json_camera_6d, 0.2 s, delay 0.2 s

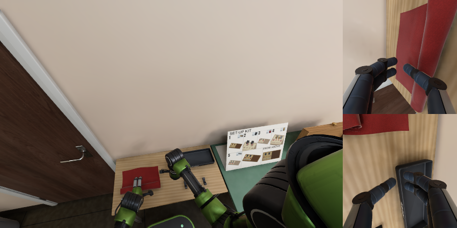R 13 354 889, -6 31 95, -13 -94 30, 14, tips 0 -16 145, 12 15 146, -12 15 146. L -192 407 842, -12 -21 97, 8 97 22, 11, tips 0 15 145, 12 -13 147, -12 -13 146. Base. Camera 1828, 0 -66 -75
{"right": {"position": [0.013, 0.354, 0.889], "rotation": [-0.989, 0.108, -0.096, -0.132, -0.945, 0.300], "gripper": 0.014, "thumb": [0.000, -0.016, 0.145], "index": [0.012, 0.015, 0.146], "middle": [-0.012, 0.015, 0.146]}, "left": {"position": [-0.192, 0.407, 0.842], "rotation": [0.989, -0.107, 0.099, 0.083, 0.973, 0.217], "gripper": 0.011, "thumb": [0.000, 0.015, 0.145], "index": [0.012, -0.013, 0.147], "middle": [-0.012, -0.013, 0.146]}, "base": [0.000, 0.000, 0.000]}

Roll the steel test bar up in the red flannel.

{"right": {"position": [0.013, 0.354, 0.890], "rotation": [-0.989, 0.108, -0.096, -0.133, -0.945, 0.300], "gripper": 0.013, "thumb": [0.000, -0.016, 0.145], "index": [0.012, 0.015, 0.146], "middle": [-0.012, 0.015, 0.146]}, "left": {"position": [-0.190, 0.416, 0.834], "rotation": [0.989, -0.107, 0.098, 0.083, 0.972, 0.219], "gripper": 0.011, "thumb": [0.000, 0.015, 0.146], "index": [0.012, -0.013, 0.147], "middle": [-0.012, -0.014, 0.146]}, "base": [0.000, 0.000, 0.000]}
